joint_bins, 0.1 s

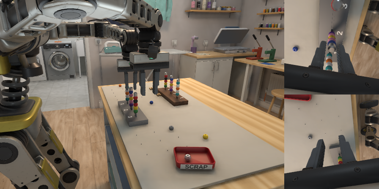R joints 118 56 -119 108 -77 80 138, 422 -260 1016, 0 0 -100, -100 -1 0, 30. L joints 90 11 -95 89 -90 85 162, 421 -20 958, 0 0 -100, -99 12 0, 23. Torso joints 440. Base. Camera 228 -818 1213, 28 90 -33, 96 -29 0

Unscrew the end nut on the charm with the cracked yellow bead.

128 128 128 128 128 128 128 69 128 128 128 127 129 128 129 57 128 128 128 128
